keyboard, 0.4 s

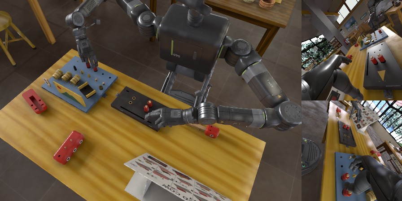R -302 835 799, 1 100 0, 42 -1 -91, 42, tips 15 19 124, 24 75 125, 6 75 125, -10 40 66, -21 39 60. L 47 820 432, -43 90 5, 90 43 -10, 96, tips 15 12 123, 23 -106 124, 6 -106 125, -10 -40 66, -21 -39 60. Base. Camera 900, 1 83 55, 100 -1 0

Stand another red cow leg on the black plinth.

R> d1 f1 s1
